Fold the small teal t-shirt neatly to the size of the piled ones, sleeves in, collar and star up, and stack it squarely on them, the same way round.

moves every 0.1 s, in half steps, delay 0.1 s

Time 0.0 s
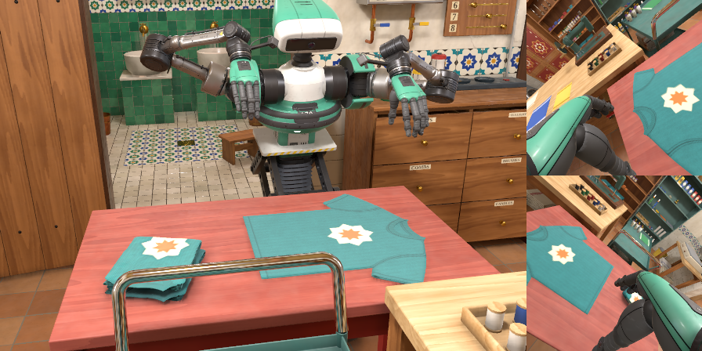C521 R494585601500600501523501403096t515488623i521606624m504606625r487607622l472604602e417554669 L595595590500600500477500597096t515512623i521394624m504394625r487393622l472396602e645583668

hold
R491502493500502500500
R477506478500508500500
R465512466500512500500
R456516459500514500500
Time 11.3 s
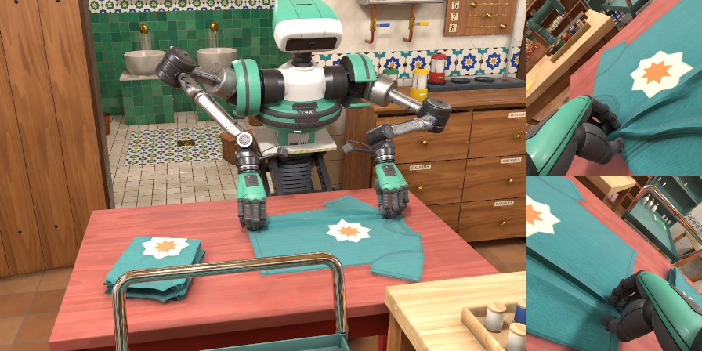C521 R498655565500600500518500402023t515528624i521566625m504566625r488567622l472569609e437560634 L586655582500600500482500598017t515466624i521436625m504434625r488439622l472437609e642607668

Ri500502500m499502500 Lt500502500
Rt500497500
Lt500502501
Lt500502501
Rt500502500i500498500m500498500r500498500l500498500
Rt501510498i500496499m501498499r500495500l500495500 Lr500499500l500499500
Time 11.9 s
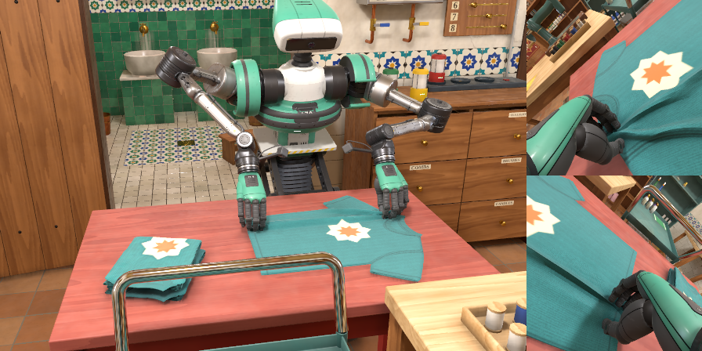C521 R498655565500600500518500402028t515525624i521567625m503568625r488567622l472569609e437560634 L586655582500600500482500598017t515467624i521436625m504434625r488439622l472438609e642607668

Rt502520494i500491497m501495498 Lt500503500m500501500r500497500l500496500
Rt503527491i500487496m501493498r500496500l500496500 Lt500504501r500496500l500495500
Rt502518494i500491498 Lr500496500
R500500500t500507498r500498500l500498500 Lt500504501m500500501
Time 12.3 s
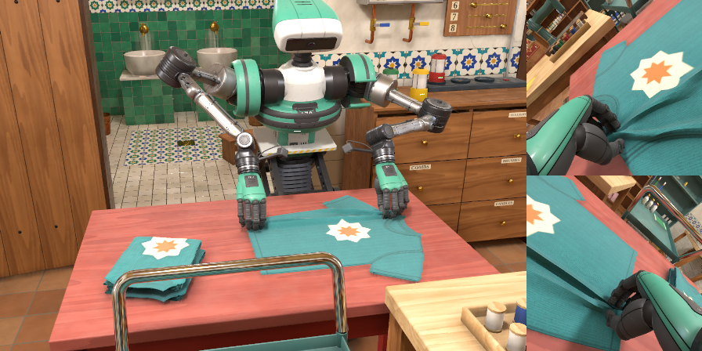C521 R498655565500600500518500402001t517544619i521559623m505562623r488562622l472564609e437560634 L586655582500600500482500598018t515468624i521436625m504435625r488436622l472434609e642607668

Ri499494499m500497500r500497500l501497500 Lt501500500r500503500l500503500
Rt500503499i499495499r500496500l501497500 Lt501494499i500502500m500501500r500505500l500505500
Rt500499501i500497500m500499501l500497500 Lt501488497i500505499m500502499
Rt499497502i500498500r500498500l500498500 Lt501488497i500505499m500503499
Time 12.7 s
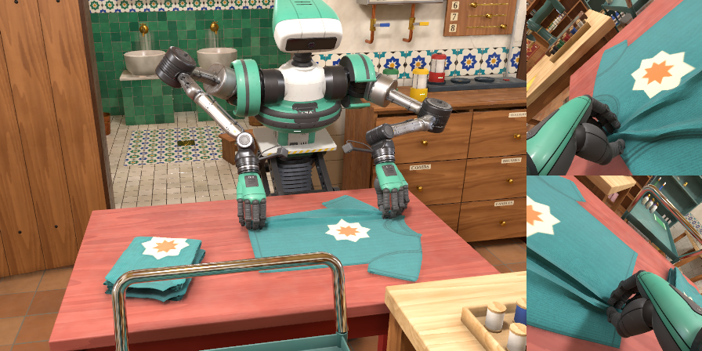C521 R498655565500600500518500402001t516543620i520559624m505559624r488558622l473561609e437560634 L586655582500600500482500598015t515466624i521437625m504435625r488438622l472437609e642607668

Rr500498500l500498500 Lt501485495i500508498m500504499r500502500l500501500
Rt499497501i500499500l500498500 Lt501490496m500504499l500501500
Rt500502500i500497500m500498500r500498500 Lt501485494i499510497m500505499r500502500l500502500
Rt500504499i500497499 Lt501486494r500502500
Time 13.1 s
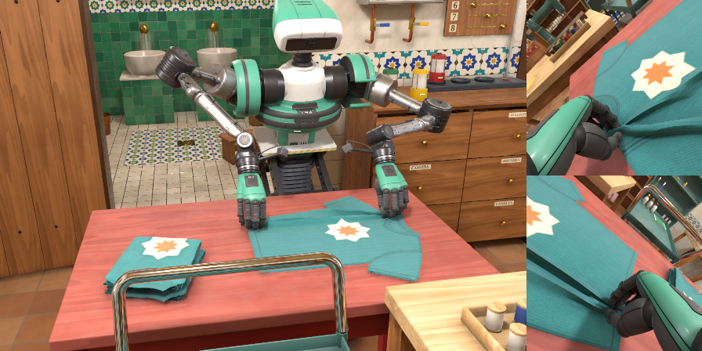C521 R498655565500600500518500402004t516540622i521558624m505559624r488556622l472558609e437560634 L586655582500600500482500598003t516457621i521440624m504439624r488440622l472438609e642607668

Rt501511496i500493498m500496499l500499500 Lt502482491i499513495m500506498l500502500
Rt501514494i500491497m500495498r500499500l500498500 Lt502481491m500506498r500502500
Rt502520490i499487495m500494497r500499500 Lt502480490i500514495l500502500
Rt502521490i499486495m500494498r500499500 Lm501506498
Rt502522490m500494498r500499500 Lt502479490i500515495r500501500
Ri499485494r500499500l500499500
Rt503523489i499484494m500493497r500498500l500498500 Lm500507497r500502500
L500502500t502478489i499516494l500501500
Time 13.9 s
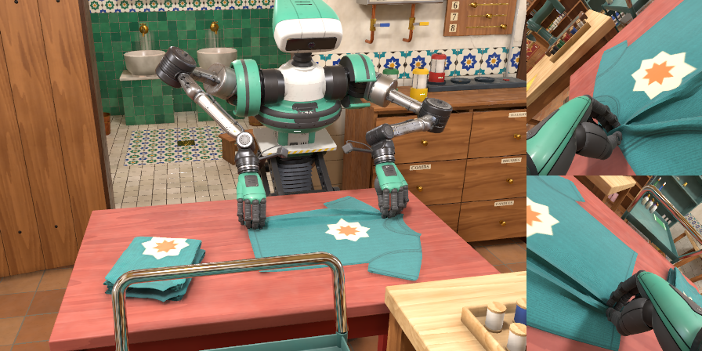C521 R498655566500600500518500402000t516543622i521558625m504556624r488554622l472555609e437560634 L587655582500600500482500598001t517456622i521440625m505440624r488443622l472442609e642607668

Rr500498500
Rt503524488i499483493
Lm500507497
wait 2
R501494496 L501494496
R501484492 L501484492
R502476488 L504476488
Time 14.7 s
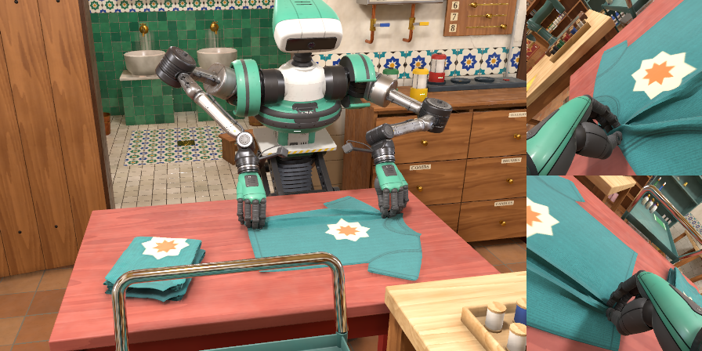C521 R498655565500600500518500402000t516543622i521558625m504555624r488552622l472554609e437560634 L587654582500600500482500598000t517456622i521440625m504441624r488444622l472443609e642607668

R502470488 L504472486
R502468486 L504468486
R503466482 L504466484
R503466480 L505466481
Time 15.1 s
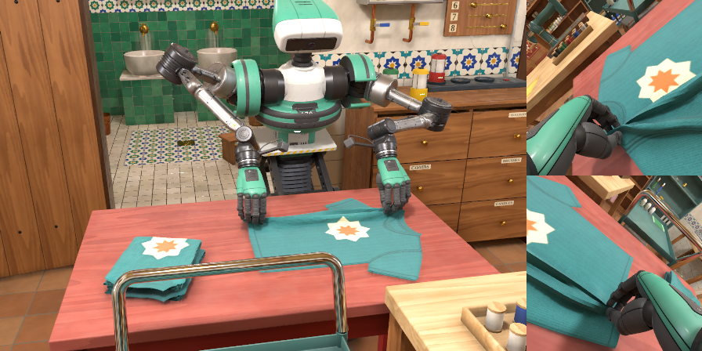C521 R499649562500600500518500402000t516543622i521558625m504555624r488551622l472554609e439556635 L587648578500600500482500598000t517456622i521440625m504441624r488444622l472443609e641605666

R503466480 L503466478e494480487
R504464476 L503464478
R506462477 L506462477
R504462474 L506460475
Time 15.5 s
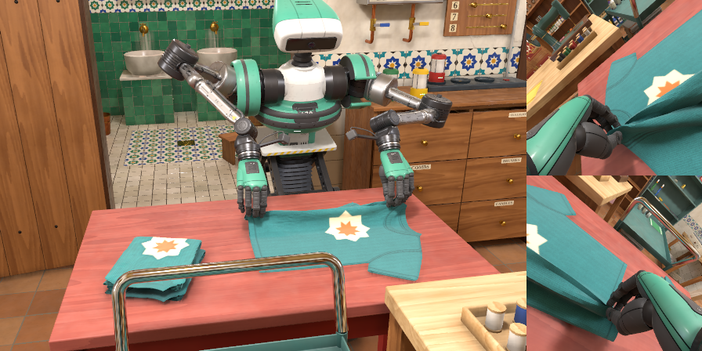C521 R499641557500600500518500402000t516543622i521558625m504555624r488551622l472554609e440554635 L588641574500600500482500598000t517456622i521440625m504441624r488444622l472443609e639601663

R504460472 L506460473
R507460471e505502497 L507460471
R507460471e501510494 L507460471
R505462470 L507460469
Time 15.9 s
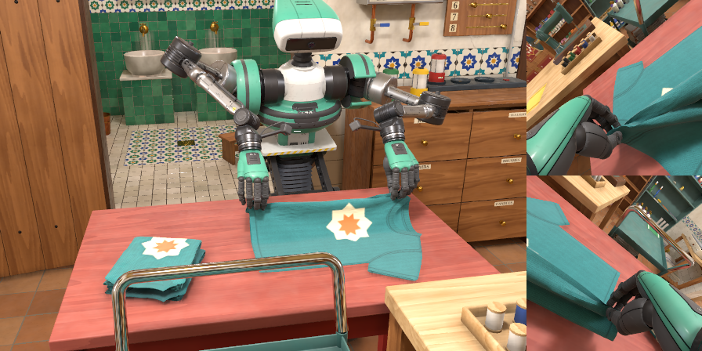C521 R501633552500600500518500402000t516543622i521558625m504555624r488551622l472554609e442554634 L589633568500600500482500598000t517456622i521440625m504441624r488444622l472443609e636598659

R505460468 L505460468
R507462469 L507462469
R507462467 L507464467
R507464467e512508488 L507464467
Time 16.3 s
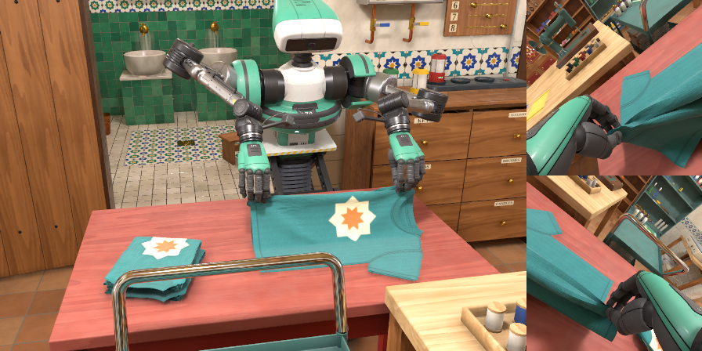C521 R502626545500600500518500402000t516543622i521558625m504555624r488551622l472554609e445554632 L591625561500600500482500598000t517456622i521440625m504441624r488444622l472443609e632594654

R505466466e508518485 L505468466
R503470468 L505468468
R505472468 L507472469
R507472469498498500500 L507470469
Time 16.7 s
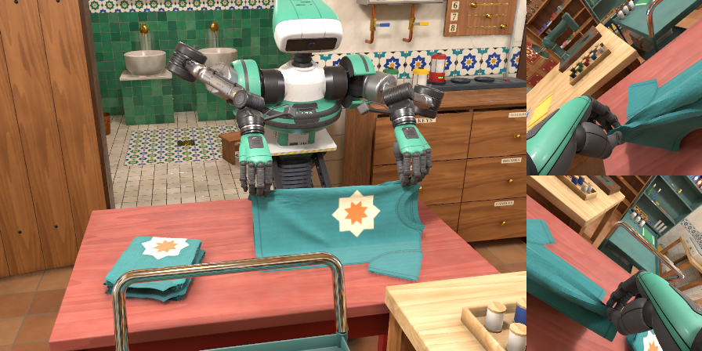C521 R503619538500600501518501402000t516543622i521558625m504555624r488551622l472554609e448556629 L592619554500600500482500598000t517456622i521440625m504441624r488444622l472443609e627590650

R507474471 L506474473
R504476474 L504476474e478476488
R506480477 L504480476
R505482479 L503482478
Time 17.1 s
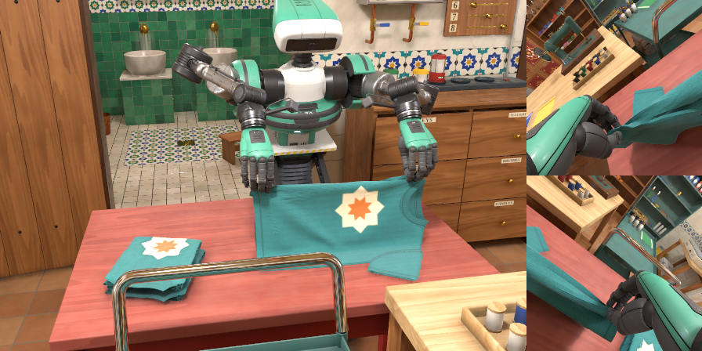C521 R504614532500600500518500402000t516543622i521558625m504555624r488551622l472554609e453556626 L593614548500600500482500598000t517456622i521440625m504441624r488444622l472443609e622586648

R505486483 L505486483
R502490488m501493497 L504490488
hold
hold
